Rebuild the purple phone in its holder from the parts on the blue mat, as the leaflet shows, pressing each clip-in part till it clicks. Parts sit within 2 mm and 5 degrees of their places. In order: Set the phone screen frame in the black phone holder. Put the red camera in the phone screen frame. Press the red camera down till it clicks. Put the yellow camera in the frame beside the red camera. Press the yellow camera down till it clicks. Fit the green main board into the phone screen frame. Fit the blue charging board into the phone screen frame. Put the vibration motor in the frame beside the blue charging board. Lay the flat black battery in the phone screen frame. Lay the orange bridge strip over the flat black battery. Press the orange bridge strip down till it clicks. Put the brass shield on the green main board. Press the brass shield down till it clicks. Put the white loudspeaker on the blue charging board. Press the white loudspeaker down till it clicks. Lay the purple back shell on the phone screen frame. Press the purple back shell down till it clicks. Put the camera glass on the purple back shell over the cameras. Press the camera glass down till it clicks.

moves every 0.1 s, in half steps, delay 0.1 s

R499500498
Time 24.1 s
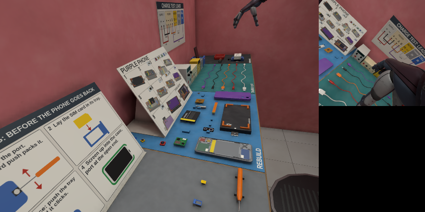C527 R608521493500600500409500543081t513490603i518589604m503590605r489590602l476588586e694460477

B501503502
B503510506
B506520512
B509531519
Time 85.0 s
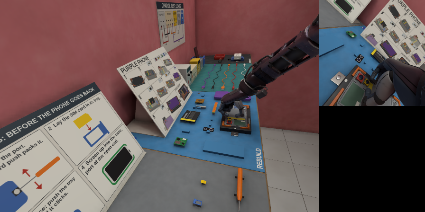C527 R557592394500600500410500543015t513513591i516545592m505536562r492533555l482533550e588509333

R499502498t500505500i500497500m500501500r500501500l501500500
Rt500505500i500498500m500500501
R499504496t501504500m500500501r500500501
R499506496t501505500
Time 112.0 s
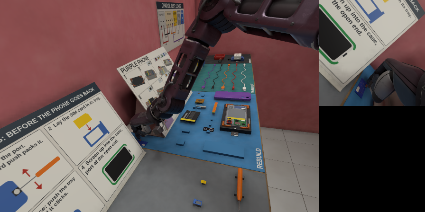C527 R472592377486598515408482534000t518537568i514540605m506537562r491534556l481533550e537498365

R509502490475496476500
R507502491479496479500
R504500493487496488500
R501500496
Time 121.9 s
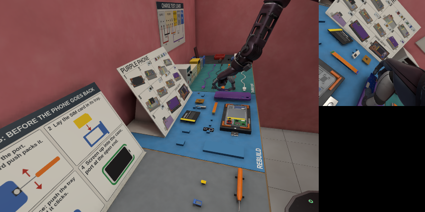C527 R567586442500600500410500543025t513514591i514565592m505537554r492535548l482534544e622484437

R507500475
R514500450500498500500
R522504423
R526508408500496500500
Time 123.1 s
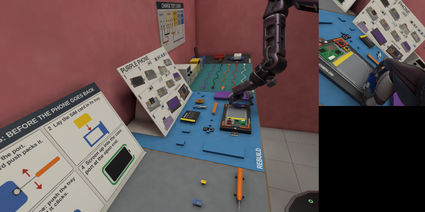C527 R575593414500600500408500540025t513514591i514565592m505537554r492535548l482534544e616494438

hold
R501504498
R501508498
R501508498
R500506500
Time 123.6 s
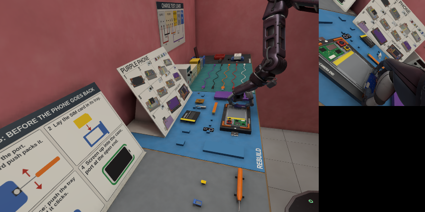C527 R575594414500600500408500540025t513514591i514565592m505537554r492535548l482534544e615494438

hold
hold
hold
Rt500502500i500497499
Rt499500500i500499500
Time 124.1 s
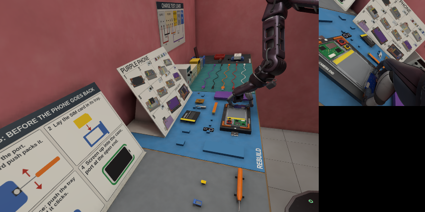C527 R575595414500600500408500540025t513514591i514565592m505537554r492535548l482534544e615495438

Rt499498500i500502500
Rt499496500i500504500
Ri500505500m500500501r500500501l500500501
Rt500498500i499503500m500500504r500498502l500499502
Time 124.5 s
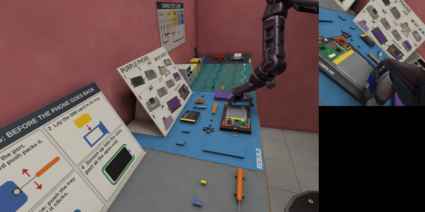C527 R575595414500600500408500540029t512510591i513568592m505537554r492535549l482534544e615495438

Rm500500505r500498503l501498503
Rm500500505r500498503l501498503
Rm500500504r500500502
Rm500500503r500500502
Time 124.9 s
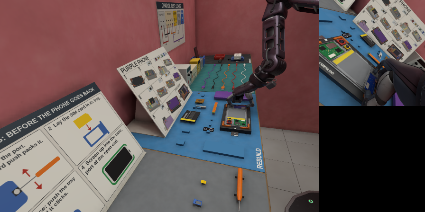C527 R575595414500600500408500540030t512510591i513569592m505537560r492533552l482532547e615495438

R501492498r500500502l500500501
R501484498l500500501
R501482496r500500502l500500501
hold
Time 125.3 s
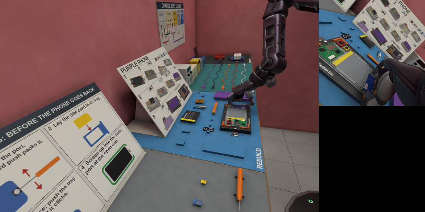C527 R575592414500600500408500540030t512510591i513569592m505537562r492533554l482532549e616493438

R501496498l500500501
Rr500501501
Rl500501501
Rt501503500i501496500
Rt501505500
R500500500i501495500
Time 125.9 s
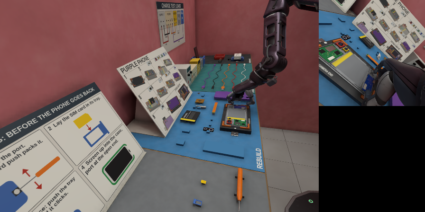C527 R575592414500600500408500540028t513511591i513567592m505537562r492534556l482533550e616493438

R499500502t500504500i500495500
R501500502t500503500i500495500
R501500502i500495500
R499500502t501502500i501495500
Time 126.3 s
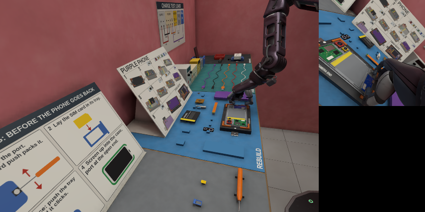C527 R575592415500600500408500540021t513515591i514562592m505537562r492534556l482533550e617492438

R499502502t501502500i501495500
R501502502t501503500i501495500
R501502502t500504500i500495500
R499502502t500504500i500495500
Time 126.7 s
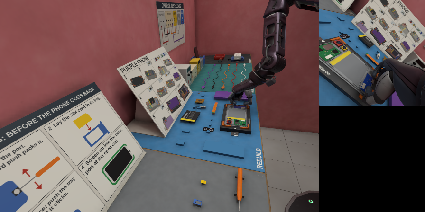C527 R575593416500600500408500540015t514518591i515556592m505537562r492534556l482533550e617493438

R500502500t500504500i500495500
R500502500t501504500i501495500
R500502500t501504500i501495500
R500504500t500504500i501495500
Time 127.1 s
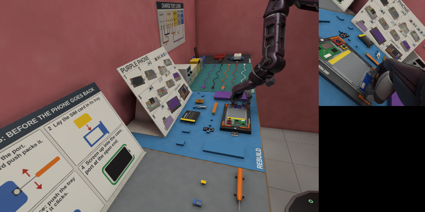C527 R575593416500600500408500540008t514523591i515550592m506537562r492534556l482533550e617493438

R501502498498500499500t500504499i501495499
R501502498t499504499i500495499
Rt500504500
R501502498t500504500
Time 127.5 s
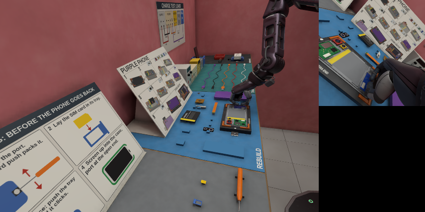C527 R575594417500600499408500540000t514528590i516543591m506537562r492534556l482533550e617493438

R501506498t500504500
R501508498t500505500
R501510498t500505500
R501508498t500505500
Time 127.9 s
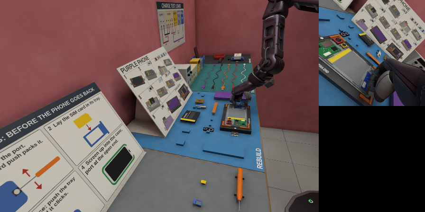C527 R575595417500600499408500540000t514532591i516543591m506537562r492534556l482533550e616494438

R501508496t501506496i501494496r500500499l500500499
R502508494t502513491i503486490m500500498r500500497l500500498
R500506494t504520483i505479482m500500497
Rt504521484l501500498
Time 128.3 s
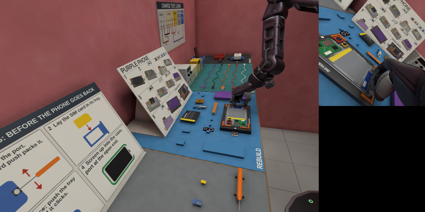C527 R575596416500600499408500540000t514535590i516542590m506537561r492534554l482533549e616495438

R499504502m500500497r500500498l501501498
R496504507r500500498
R496502507t505521483m500500497r500500498l500500498
R499498502r500500498l500500498
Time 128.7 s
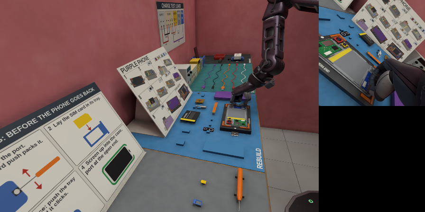C527 R575595417500600499408500540000t514535590i516542591m506537558r492534552l483534547e616494438

R501492498t505522483m500500497r500500498
R501486496i505480482r500500498l500500498
R501486496m500500498r500500498
Rt504521484i504481483m500501498r499501498l500501499
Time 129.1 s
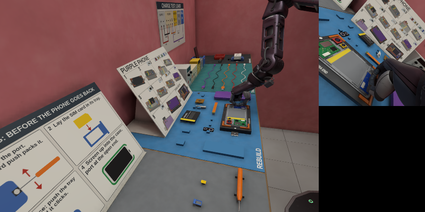C527 R575594417500600499408500540000t514535590i516542591m506537554r492534549l482534544e617493438

R501498496t504520485i504483485l500501499
hold
Rt504518487i504483486r500501499l500501499
Rt503514490i503487490m500500498r500501498l500501498
Rt502510493i502491493
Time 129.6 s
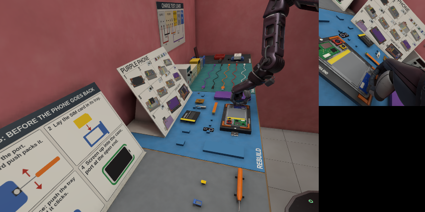C527 R575593417500600499408500540000t514535590i516542591m506538553r491535547l482535543e617493438

R501500498t501505496i501495496r500501498
Rt501501498i501500499m500501498l500501499
R500500500t500500499i500501500m500501500r500501500l500501500
R492494514502510501500t500497499i500504500m500500503r500500501l500499501
R480490536502524501500t500492501i499509501m500498507r500499505l501499503
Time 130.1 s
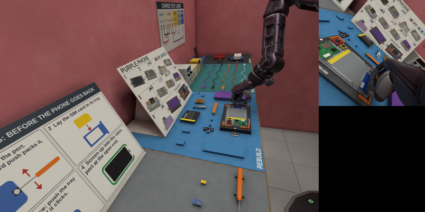C527 R575593417500600499409500540000t514533590i517543591m506539550r492536545l481536541e617493438

R464490561500536500500t500488502i499514501m500498509r500498508l501497508
R454492583500544500500t500490501i498512501m500500506r500498506
R448494596502546501500i499507500m499500505
R446496597502546501500i499502500m499500504r500500502l500499502
